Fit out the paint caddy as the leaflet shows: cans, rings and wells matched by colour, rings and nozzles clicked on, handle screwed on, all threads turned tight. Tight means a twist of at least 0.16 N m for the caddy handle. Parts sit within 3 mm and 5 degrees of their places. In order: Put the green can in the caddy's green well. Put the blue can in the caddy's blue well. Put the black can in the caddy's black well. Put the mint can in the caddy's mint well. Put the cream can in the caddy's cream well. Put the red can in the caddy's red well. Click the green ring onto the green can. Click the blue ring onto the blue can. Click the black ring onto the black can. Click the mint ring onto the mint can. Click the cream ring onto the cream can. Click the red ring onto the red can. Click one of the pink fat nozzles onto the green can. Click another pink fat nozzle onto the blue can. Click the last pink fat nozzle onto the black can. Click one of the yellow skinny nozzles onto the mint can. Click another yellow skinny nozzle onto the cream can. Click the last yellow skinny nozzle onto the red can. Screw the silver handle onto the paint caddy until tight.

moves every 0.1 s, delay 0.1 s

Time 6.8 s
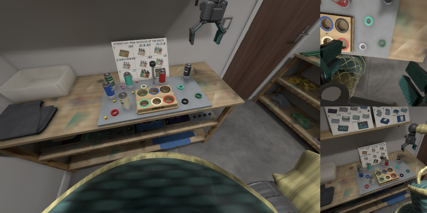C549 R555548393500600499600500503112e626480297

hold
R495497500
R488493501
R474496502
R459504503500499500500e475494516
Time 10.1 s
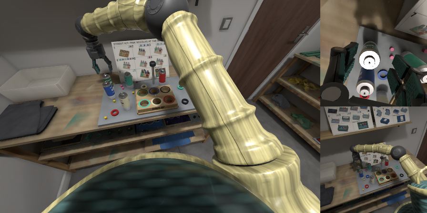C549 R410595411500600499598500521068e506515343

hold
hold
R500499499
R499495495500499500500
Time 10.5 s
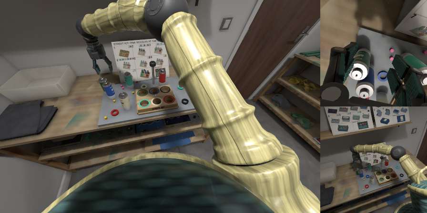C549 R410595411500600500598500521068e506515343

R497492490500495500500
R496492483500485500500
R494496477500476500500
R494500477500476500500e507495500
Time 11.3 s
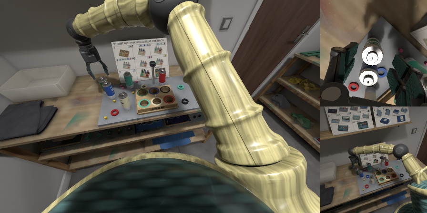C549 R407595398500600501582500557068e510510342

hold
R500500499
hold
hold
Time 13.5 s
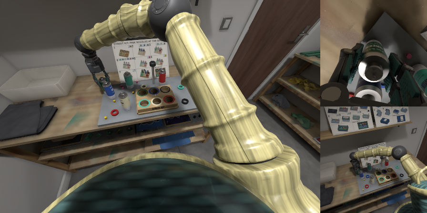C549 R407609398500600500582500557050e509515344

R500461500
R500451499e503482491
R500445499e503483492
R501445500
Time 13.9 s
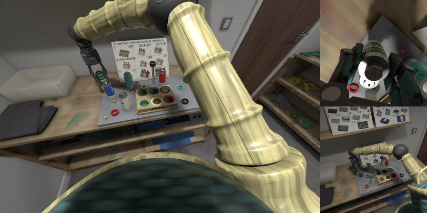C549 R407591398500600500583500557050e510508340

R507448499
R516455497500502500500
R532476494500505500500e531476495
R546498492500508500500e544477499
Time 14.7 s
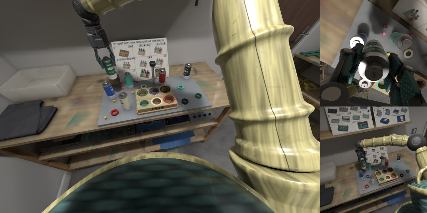C549 R434575393499600501591500542050e539488335

R552513491500510500500e541485492
R552513491499510500500e540486491
R551514491499510500500e538488491
R548517491500509499500e534491491
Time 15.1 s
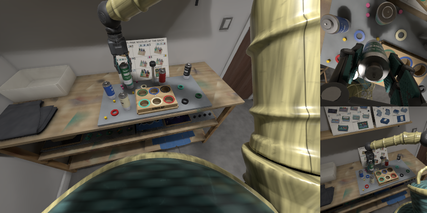C549 R457582389499600500596500528050e557482331

R536522493500506499500
R523526496
R511524499
R503517499
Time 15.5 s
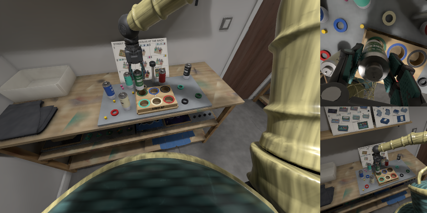C549 R471592386500600501598500521050e563482330

R500508499
hold
hold
hold
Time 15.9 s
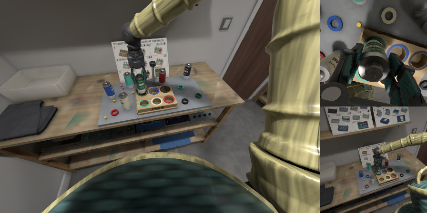C549 R471595386500600501598500521050e563482331

R501503499
R502507499
R502508500e503505505
R501507500e502505505
R500508500
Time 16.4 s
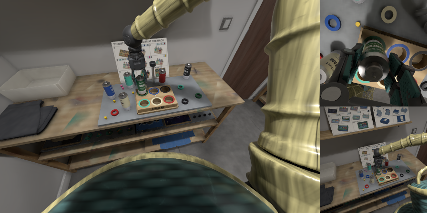C549 R472598386500600500598500521050e563484332

R499510499
R499512499
R500513500
R501512500
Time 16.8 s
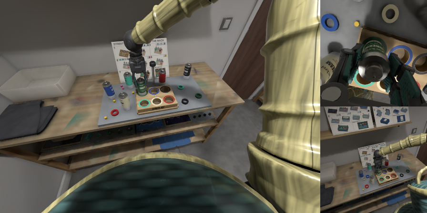C549 R472603386500600501598500521050e561486334

R500510500
R500505500
R500501499
hold
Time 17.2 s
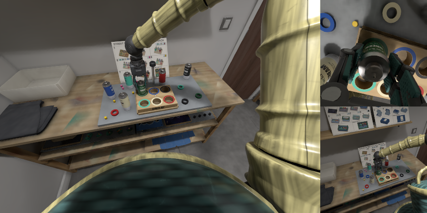C549 R472607386500600501598500521050e561486335

hold
R500499500
hold
hold
hold
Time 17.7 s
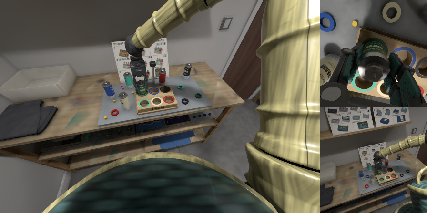C549 R472607386500600500598500521050e561486334

R499500500500500500512
hold
hold
hold
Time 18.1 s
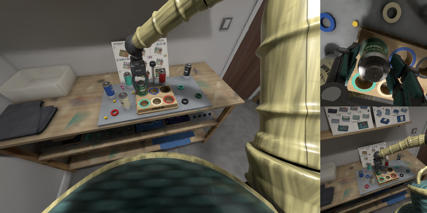C549 R472607386500600500598500521062e561486335

hold
hold
R500491499
R499480500
R492468500
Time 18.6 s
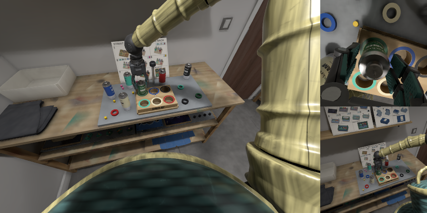C549 R472603386500600501598500521062e561485333

R482462500500500500506e495492492
R468466500e483496497
R457477500e470501501
R449488500
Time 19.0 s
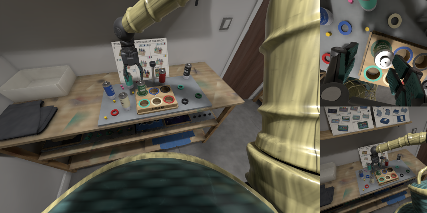C549 R459589386500600501598500521068e554483331

R447495500
R447497501e457512505
R448498500e458514506
R448502500500500501500e457516504
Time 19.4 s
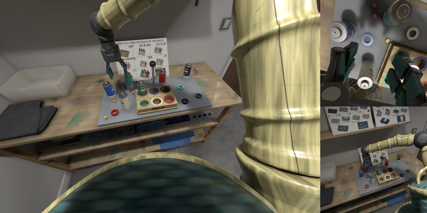C549 R436587386501600500598499521068e535487333

R450505500e458517503
R458511500
R469516500
R483518500
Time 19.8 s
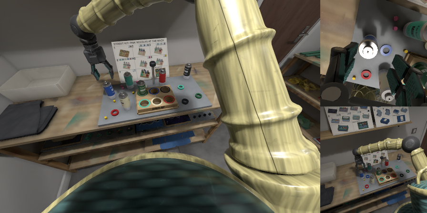C549 R418591387501600500598500521068e519495334

R494515500
R500508500
R501502500
hold
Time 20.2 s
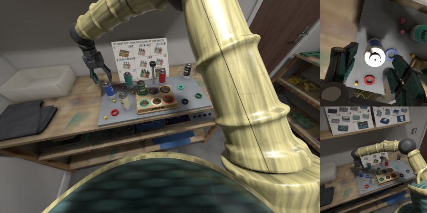C549 R416595387500600500598500521068e517497335

hold
R502509499
R504518498e502506506
R503524499
R501525500
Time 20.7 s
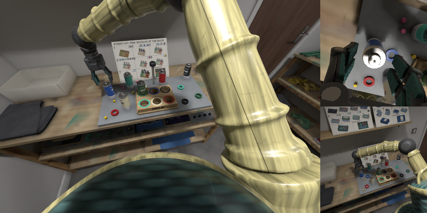C549 R417601386500600500598500521068e517499337

R500522499
R499514499
R500506500
hold
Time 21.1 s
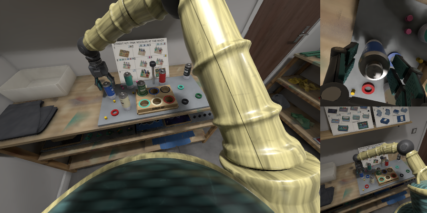C549 R417609386500600500598500521068e515501338

hold
R500500500500500500472
hold
hold
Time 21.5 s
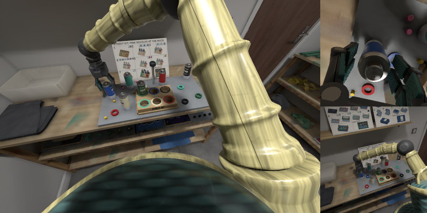C549 R417609386500600500598500521056e515501338

hold
hold
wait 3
R500490500
R501478500
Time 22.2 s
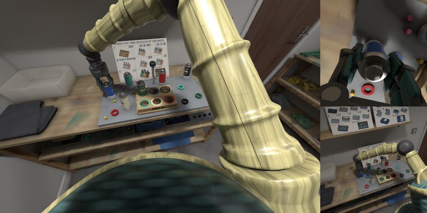C549 R417608386500600500598500521050e516501337

R504464500e511487494
R509455500e516483493
R518453501e522479491
R526456501e528477491
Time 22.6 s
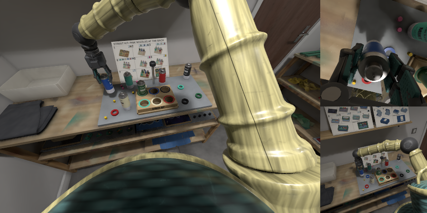C549 R422590387500600501598500521050e523493334

R534462501e533478492
R541467502e537479492
R545473503e541482492
R547477503e541484492
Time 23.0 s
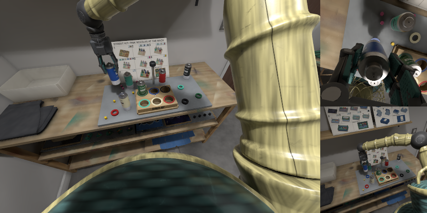C549 R438576387499600501598500521050e539484330

R549480502e542485492
R550483502e543488492
R551487503e543490491
R552491503e542493491
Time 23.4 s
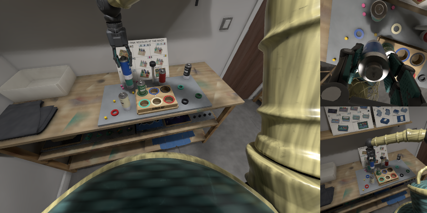C549 R460569388499600500598501521050e558478326

R552495503e542495492
R552500502e541497493
R549512502e537501495
R542524503e531506499
